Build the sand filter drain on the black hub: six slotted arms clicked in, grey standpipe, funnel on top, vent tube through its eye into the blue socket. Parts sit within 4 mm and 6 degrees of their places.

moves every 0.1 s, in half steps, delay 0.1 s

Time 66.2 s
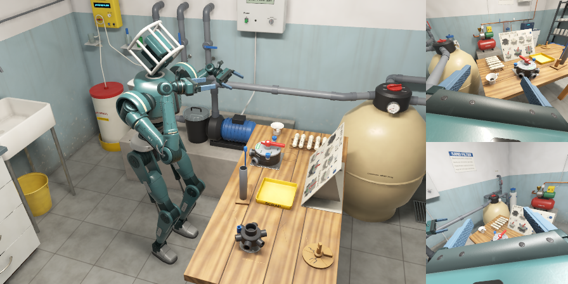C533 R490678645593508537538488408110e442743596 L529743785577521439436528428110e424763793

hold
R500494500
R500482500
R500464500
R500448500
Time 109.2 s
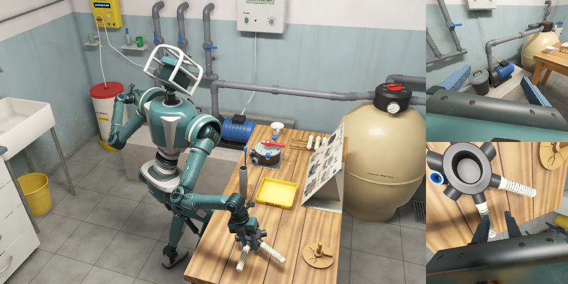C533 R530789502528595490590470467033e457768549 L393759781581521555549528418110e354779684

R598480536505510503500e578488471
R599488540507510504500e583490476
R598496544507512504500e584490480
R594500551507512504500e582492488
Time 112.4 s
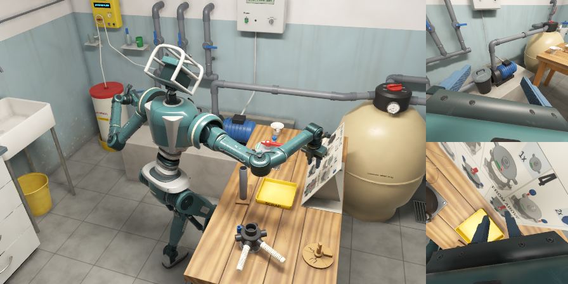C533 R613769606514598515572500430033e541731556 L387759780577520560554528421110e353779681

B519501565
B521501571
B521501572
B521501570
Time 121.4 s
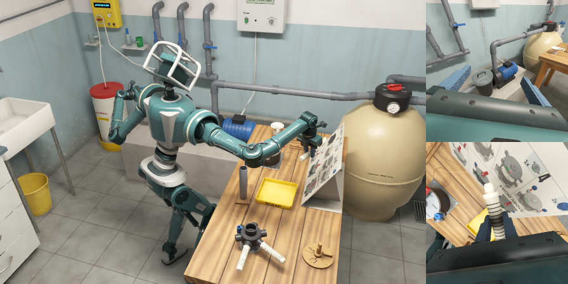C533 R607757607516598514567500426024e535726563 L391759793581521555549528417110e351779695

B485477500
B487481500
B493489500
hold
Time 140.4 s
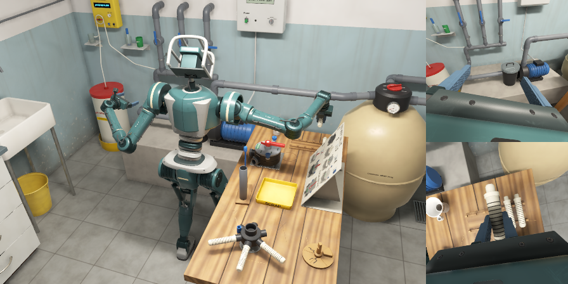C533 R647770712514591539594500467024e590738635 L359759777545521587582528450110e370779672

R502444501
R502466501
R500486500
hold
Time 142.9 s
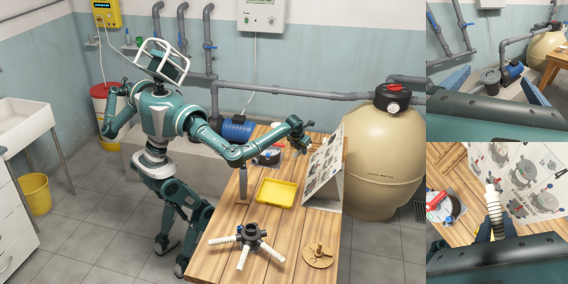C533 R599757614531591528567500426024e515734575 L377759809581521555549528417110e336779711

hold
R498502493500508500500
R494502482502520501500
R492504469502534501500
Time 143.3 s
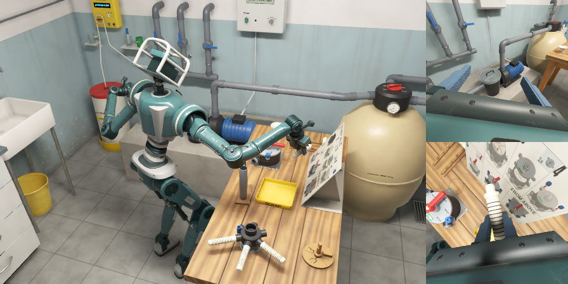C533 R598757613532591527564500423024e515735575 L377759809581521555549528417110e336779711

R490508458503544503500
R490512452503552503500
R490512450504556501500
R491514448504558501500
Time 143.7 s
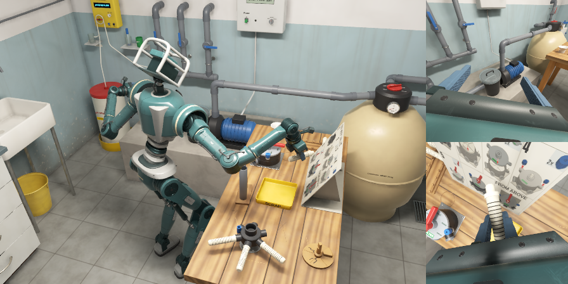C533 R596759604538591517534504406024e511741573 L377759809581521555549528417110e336779711

R491514446504556501500
R493516447502556501500
R493518447502558501500
R495520449504558499500
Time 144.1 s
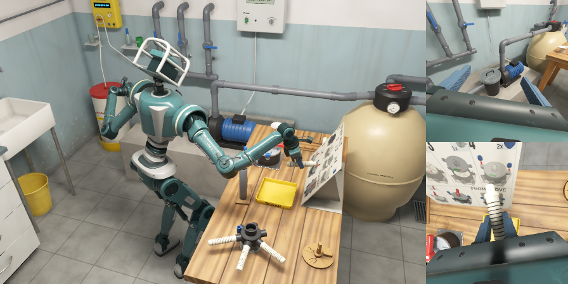C533 R595762592542591503492507401024e507746572 L377759809581521555549528417110e336779711

R495520449504556499500
R495522449502556499500e489504495
R495524449503556497500
R497524450503556497500
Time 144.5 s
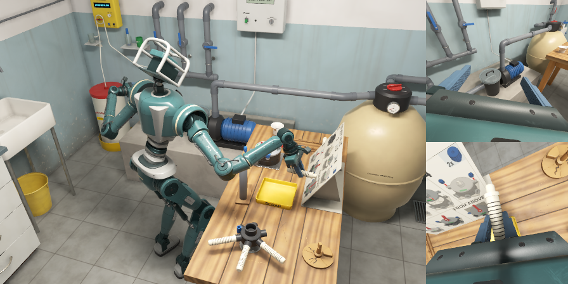C533 R594767581541591488452510413024e504748571 L377759809581521555549528417110e336779711

R497524450503558497500
R494524451503558497500
R492526452501556496500
R492528452501556496500
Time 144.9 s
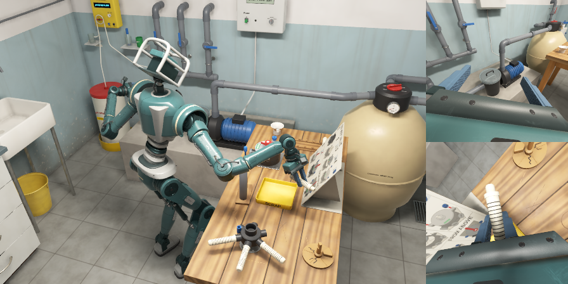C533 R593772570535590475420514442024e504750571 L377759809581521555549528417110e336779711

R492528452502556494500
R491528454502556494500
R489530456499558496500
R486530457499558496500e510490503
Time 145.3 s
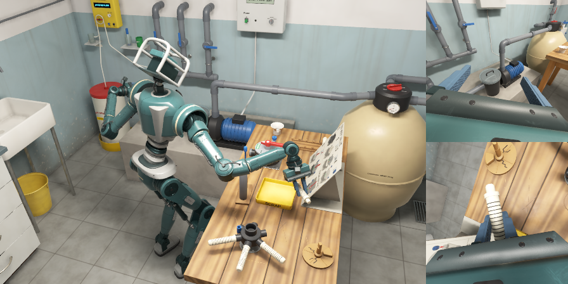C533 R591779560524590463404518480024e505750572 L377759809581521555549528417110e336779711

R484530459500556494500
R481530460500556494500
R481530462497556495500
R479530463497556495500
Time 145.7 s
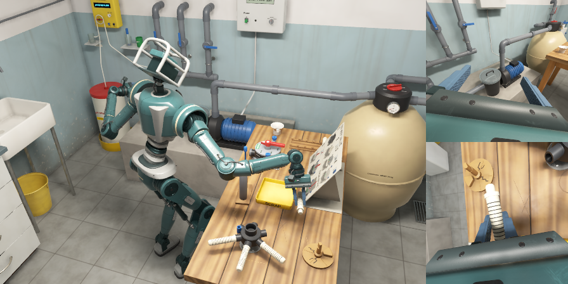C533 R587786551510589456405521522024e507749573 L377759809581521555549528417110e336779711

R476532465497556495500
R474532466497556495500
R471530468495556495500
R469530469495556495500
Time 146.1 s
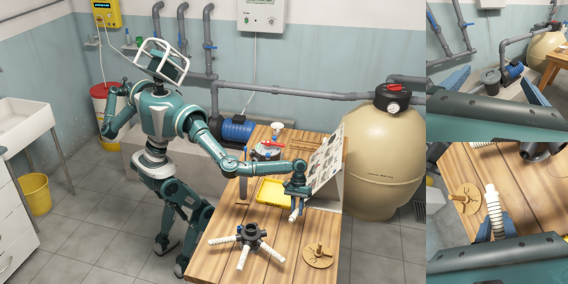C533 R582793543493588454423525559024e510748575 L377759809581521555549528417110e336779711

R468532471495556497500
R466530473497556497500
R465528474495556497500
R463530476495550497500
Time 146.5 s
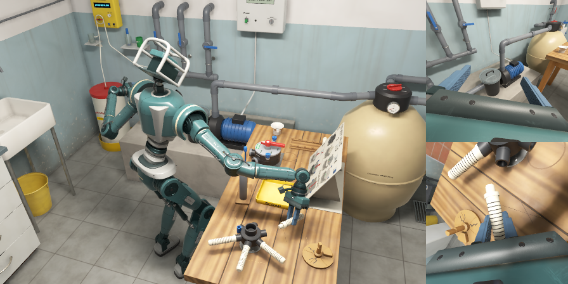C533 R575800537476588458455528585024e514748577 L377759809581521555549528417110e336779711

R463530476496542499500
R466526479498530499500
R475518485498516499500
R486510492498506499500
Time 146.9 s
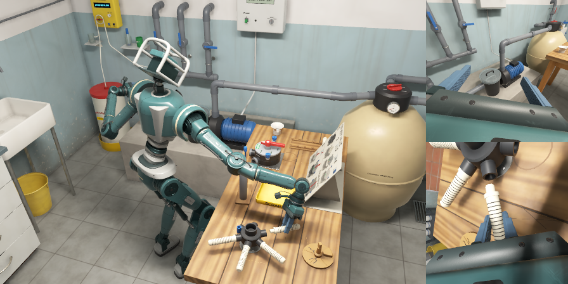C533 R567806532466587465481530593024e517748581 L377759809581521555549528417110e336779711

hold
hold
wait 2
R502500501
hold
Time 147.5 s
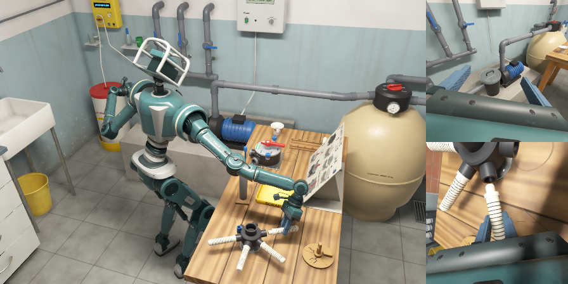C533 R566807531465587465482531593024e516749580 L377759809581521555549528417110e336779711

R502498501
hold
hold
hold
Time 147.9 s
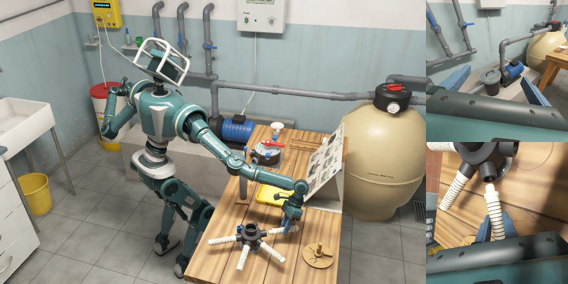C533 R566806531465587465482531593024e517749580 L377759809581521555549528417110e336779711

R494502498501500498500
R486502498501502496500
R476502496
R472500495501502498500
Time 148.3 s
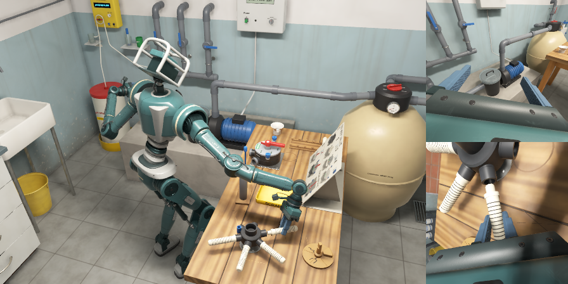C533 R565807531467588465483531594024e514749578 L377759809581521555549528417110e336779711

R472500495
R473500493499500502500
R473502493498502506500
R471506491498504508500
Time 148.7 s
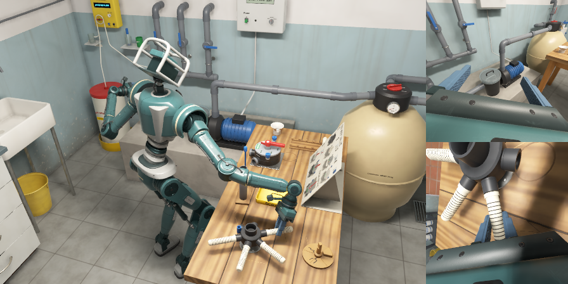C533 R560807530467588465484531594024e507751573 L377759809581521555549528417110e336779711

R463508490497504510500
R459508489499504510500
R462508488499506512500
R464508488
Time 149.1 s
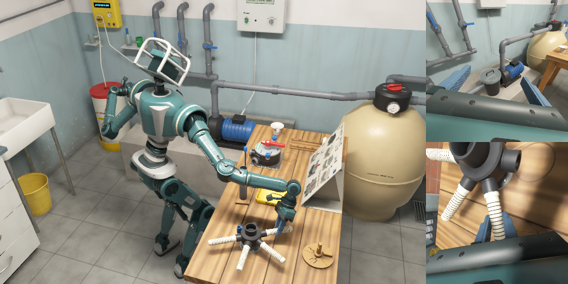C533 R560807531468588465483531593024e505751572 L377759809581521555549528417110e336779711

R473506491498504508500
R485504494499504504500
R495502497499502502500
R501500496500500500500
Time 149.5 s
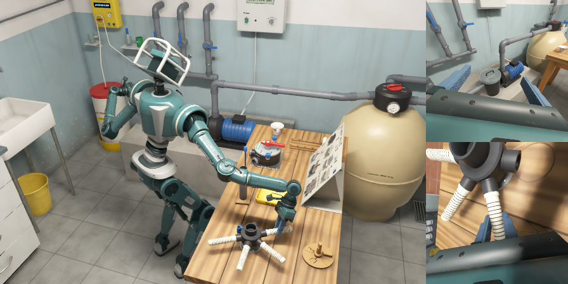C533 R560806531467588465483531594024e505751573 L377759809581521555549528417110e336779711

R501500496
R501500496
hold
hold
R501500496501500498510
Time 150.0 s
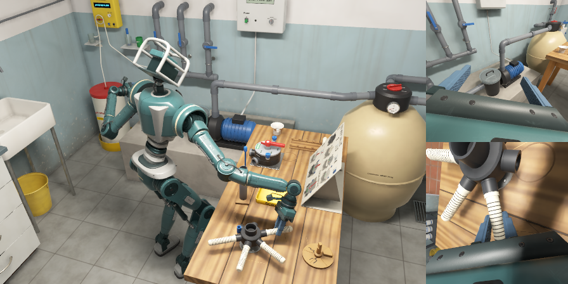C533 R560806531467588465483531594024e506751573 L377759809581521555549528417110e336779711

R503500497501500498509
hold
hold
R501496502
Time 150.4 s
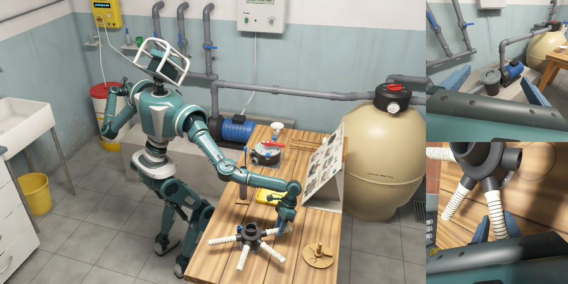C533 R560806530468588465483531594033e506751573 L377759809581521555549528417110e336779711

R505488505
R510474509500498500500
R515462512500494500500
R517460515502484501500
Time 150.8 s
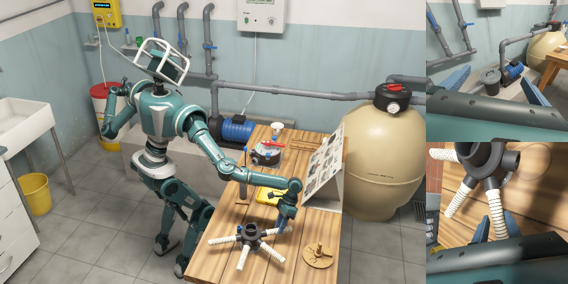C533 R562803532469588465482531593033e507750573 L377759809581521555549528417110e336779711

R519464513504470501500
R520470511504458499500
R521476514506450500500
R520484518506448502500
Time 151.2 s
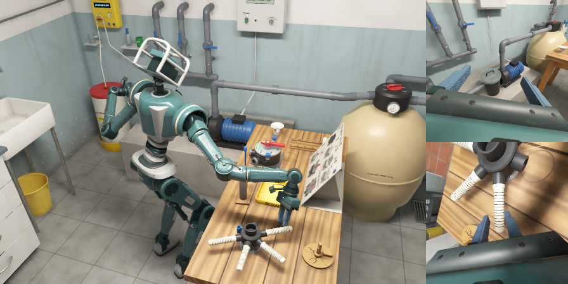C533 R566795535479589460460529587033e504749571 L377759809581521555549528417110e336779711

R522488520506446502500
R521492524506446502500
R520494526506446502500
R520498528506446502500
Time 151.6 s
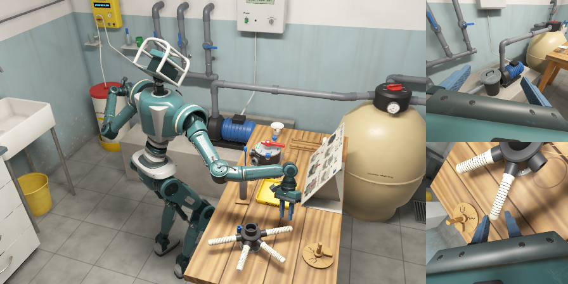C533 R570792540495591458428526564033e499750569 L377759809581521555549528417110e336779711

R519502530505446503500
R517504531507446504500
R517504531507448504500
R515506531505448503500
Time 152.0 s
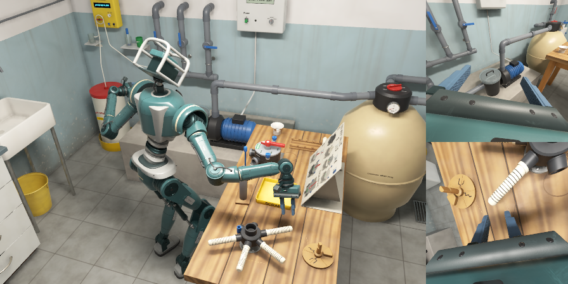C533 R574793546509592462408522531033e494751567 L377759809581521555549528417110e336779711

R515506531503446503500
R512506532503446505500
R512506532505446505500e491512502
R512508534505446505500e495518505
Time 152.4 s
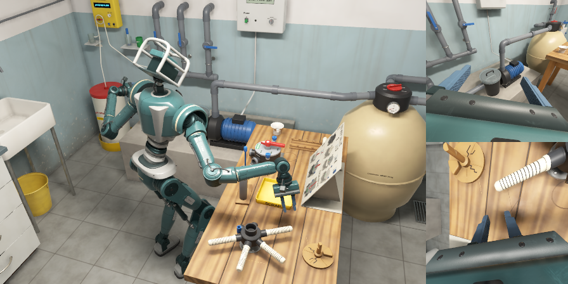C533 R577794553520593470402519492033e491752566 L377759809581521555549528417110e336779711

R512508534503446505500e495512503
R508508533500446506500
R508508533500446506500
R508510533500446506500
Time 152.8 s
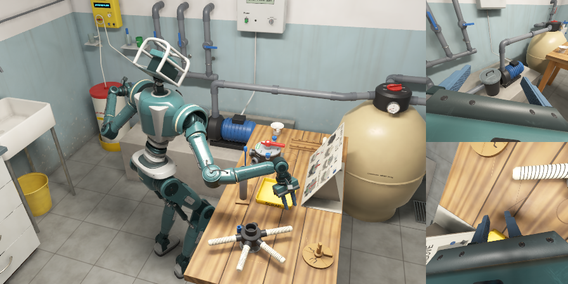C533 R579795560526595481412515454033e490755567 L377759809581521555549528417110e336779711

R508508533501446504500
R506508533500446506500
R504508532498446506500
R504508532498446506500
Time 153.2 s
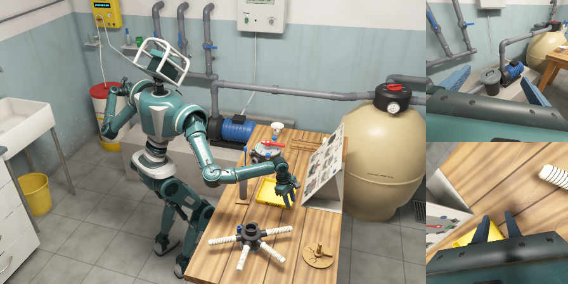C533 R581797567528596492437512423033e490754566 L377759809581521555549528417110e336779711

R504508534499444504500e507510506
R504508534499444504500e508514508
R502508533497446503500
R500506533497446503500
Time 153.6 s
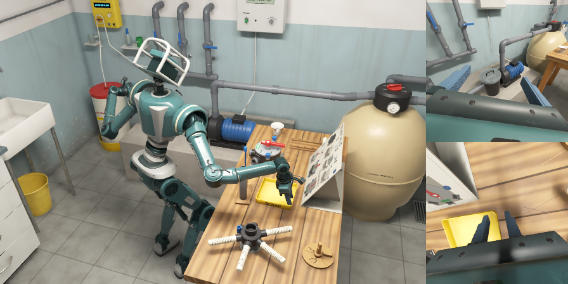C533 R582799575527596501473509404033e492755567 L377759809581521555549528417110e336779711

R498506532497446505500
R498504532497446503500
R498504532495446503500
R496502532496446501500
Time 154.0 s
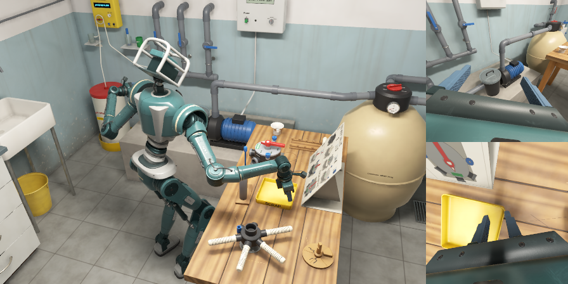C533 R581800582523597508513505401033e494753567 L377759809581521555549528417110e336779711

R494500531496446501500
R492498529496446501500
R491496529496450501500
R490496522498458501500
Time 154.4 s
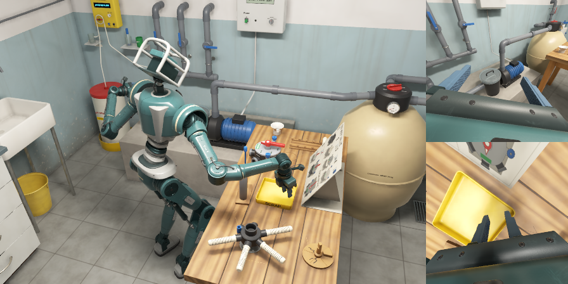C533 R580800588518598512551501414033e496751567 L377759809581521555549528417110e336779711

R492496516498470501500
R496496509500482500500
hold
hold
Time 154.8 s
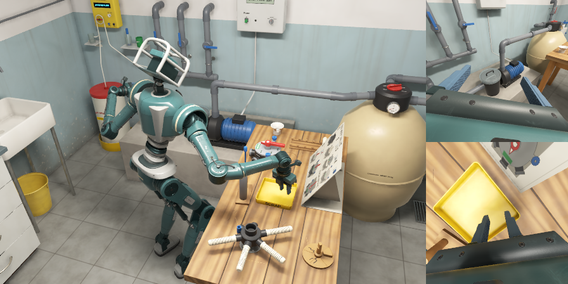C533 R579799592515598514567500426033e496750567 L377759809581521555549528417110e336779711

hold
R500496500 L500496500
R500486500e500486500 L500486500e500486500
R500472500e500470500 L500472500e500470500
R500460500e500458500 L500460500e500460500
